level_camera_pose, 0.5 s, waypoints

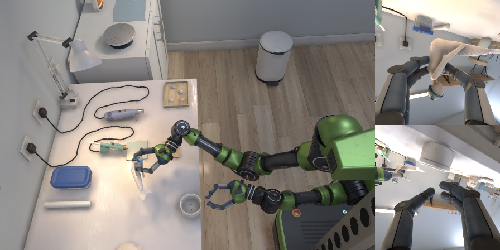R 18 1208 472, -95 23 -19, 27 39 -88, 9, tips 0 -14 145, 12 12 146, -12 12 146. L -279 1174 620, -92 10 -37, 38 13 -92, 24, tips 0 20 145, 12 -22 146, -12 -21 146. Camera 2061, -5 82 57, 100 6 0
R504802368405523481527539412009t500500500i500500500m500500500 L430794405408510463538513408024t500500500i500500500m500500500

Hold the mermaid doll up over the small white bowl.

R503797368404522482526542413009i500500501m500500501 L438788397415482450540540417009t500478491i500519493m500518493
